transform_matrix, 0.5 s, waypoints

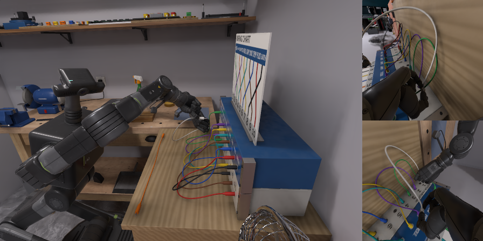R 620 77 176, 76 -32 -56, 16 94 -31, 1, tips 18 34 107, 18 56 109, 7 46 62, -10 43 56, -22 42 50. L 669 231 48, 81 9 -59, 3 98 20, 1, tips 17 -35 107, 18 -57 108, 7 -46 62, -10 -43 55, -22 -42 51. Base. Camera 612 -694 513, -9 91 -41, 100 8 -4
right matrix: -0.624 0.163 0.764 0.620 -0.147 0.936 -0.320 0.077 -0.767 -0.312 -0.560 0.176; gripper: 0.001; thumb: 0.018 0.034 0.107; index: 0.018 0.056 0.109; middle: 0.007 0.046 0.062; ring: -0.010 0.043 0.056; little: -0.022 0.042 0.050
left matrix: -0.591 0.033 0.806 0.669 0.180 0.979 0.092 0.231 -0.786 0.199 -0.585 0.048; gripper: 0.001; thumb: 0.017 -0.035 0.107; index: 0.018 -0.057 0.108; middle: 0.007 -0.046 0.062; ring: -0.010 -0.043 0.055; little: -0.022 -0.042 0.051
base: 0.000 0.000 0.000

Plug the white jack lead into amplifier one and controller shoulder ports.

right matrix: -0.617 0.164 0.770 0.620 -0.148 0.936 -0.318 0.077 -0.773 -0.310 -0.553 0.176; gripper: 0.000; thumb: 0.019 0.043 0.103; index: 0.020 0.047 0.104; middle: 0.007 0.045 0.063; ring: -0.010 0.042 0.056; little: -0.022 0.042 0.051
left matrix: -0.590 0.032 0.806 0.683 0.151 0.986 0.071 0.231 -0.793 0.163 -0.587 0.036; gripper: 0.000; thumb: 0.018 -0.043 0.103; index: 0.020 -0.048 0.104; middle: 0.007 -0.046 0.063; ring: -0.011 -0.043 0.056
